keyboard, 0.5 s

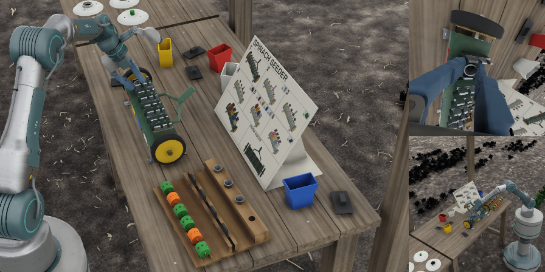R -270 1083 1586, 40 91 14, 85 -43 30, 24. Base. Camera 1196, -3 64 76, 100 5 0

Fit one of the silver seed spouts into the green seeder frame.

> z15
